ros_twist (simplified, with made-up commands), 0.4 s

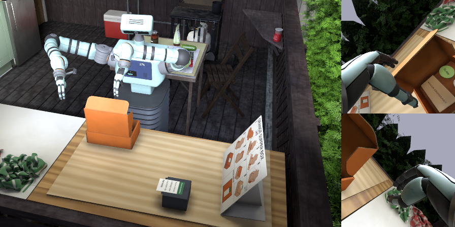R 555 -263 230, 37 22 -90, 85 31 42, 21, tips 13 23 104, 18 57 105, 4 56 105. L 535 40 314, 2 1 -100, -100 0 -2, 81, tips 12 10 103, 18 -89 104, 3 -89 105. Base. Camera 2037 615 1263, -81 -17 -56, -22 97 4

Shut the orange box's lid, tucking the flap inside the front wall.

right_twist: {linear: {x: -0.001, y: -0.001, z: 0.000}, angular: {x: 0.00, y: 0.00, z: 0.00}}
right_gripper: {position: 0.022}
right_thumb: {thumb_x: 0.000, thumb_y: 0.000, thumb_z: 0.000}
right_index: {index_x: 0.000, index_y: 0.000, index_z: 0.000}
right_middle: {middle_x: 0.000, middle_y: 0.000, middle_z: 0.000}
left_twist: {linear: {x: 0.203, y: -0.040, z: -0.006}, angular: {x: 0.00, y: 0.19, z: 0.05}}
left_gripper: {position: 0.081}
left_thumb: {thumb_x: 0.000, thumb_y: 0.000, thumb_z: 0.000}
left_index: {index_x: 0.000, index_y: 0.000, index_z: 0.000}
left_middle: {middle_x: 0.000, middle_y: 0.000, middle_z: 0.000}
cmd_vel: {linear: {x: 0.000, y: 0.000}, angular: {z: 0.000}}
